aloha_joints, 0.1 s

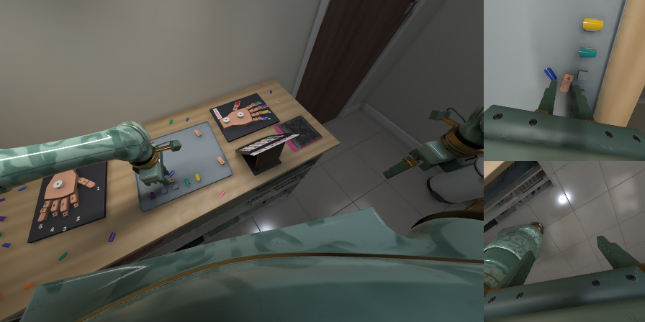R joints -47 56 57 123 115 -123 46, 236 -523 132, 0 0 -100, 0 -100 0, 110. L joints 78 46 -98 113 96 -91 -168, 406 196 40, 0 0 -100, -100 -8 0, 26. Torso joints 329. Base. Camera 134 -14 548, 48 -10 -87, -21 -98 0
[1.368, 0.809, -1.708, 1.978, 1.667, -1.580, -2.938, 0.24, -0.812, 0.973, 0.992, 2.155, 2.011, -2.144, 0.807, 1.00, 0.329, 0.000, 0.000, 0.000]

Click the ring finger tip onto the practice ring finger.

[1.351, 0.804, -1.712, 1.970, 1.645, -1.566, -2.888, 0.24, -0.812, 0.973, 0.992, 2.156, 2.011, -2.144, 0.807, 1.00, 0.329, 0.000, 0.000, 0.000]
